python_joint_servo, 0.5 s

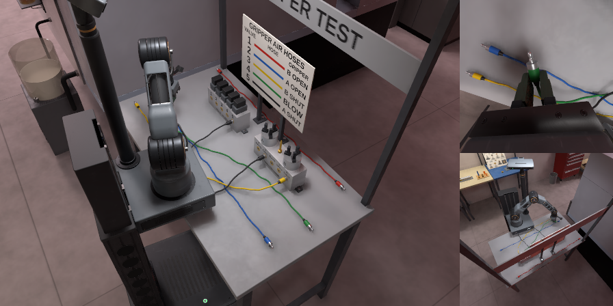R joints -75 38 102 -9 32 39, 202 475 105, 12 13 -98, 70 -71 -1, 15. Torso joints 583. Base. Camera -90 -847 1227, 27 61 -75, 91 -41 0
arm.servo_j([-1.313, 0.658, 1.777, -0.166, 0.554, 0.673])
arm.gripper.move(0.015)
torso.move(0.583)
base.move(0.000, 0.000, 0.000)

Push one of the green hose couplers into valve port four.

arm.servo_j([-1.234, 0.555, 1.955, -0.250, 0.521, 1.055])
arm.gripper.move(0.000)
